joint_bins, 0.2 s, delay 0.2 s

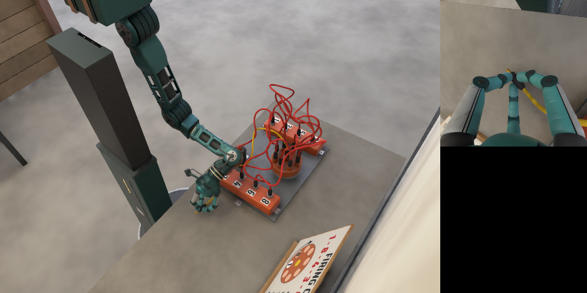R joints 84 8 69 -62 -102 -68, -45 -293 50, -43 8 -90, 87 -23 -44, 11, tips 0 -12 152, 13 8 150, -13 7 150. Torso joints 839. Base. Camera -409 -846 1180, 43 48 -77, 67 -73 -8

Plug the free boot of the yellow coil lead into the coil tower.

135 115 158 143 136 130 0 128 128 128 128 128 128 128 128 128 128 128 128 128
